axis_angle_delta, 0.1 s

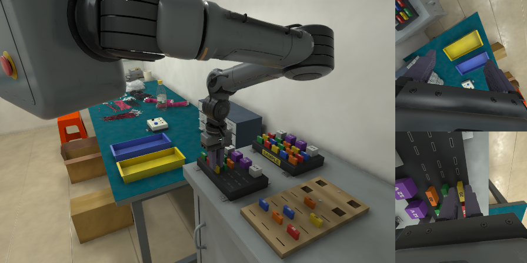R 372 -160 70, 0 0 -100, -91 42 0, 18. L 320 184 415, 0 0 -100, -42 91 0, 94. Base. Camera -226 -577 550, 69 57 -44, 62 -78 -3

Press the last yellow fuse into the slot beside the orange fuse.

right position: -0.1 -1.4 2.1
left position: 0.0 0.0 0.0; rotation: -0.34 -0.76 0.55 0.1
base: 0.0 0.0 0.0
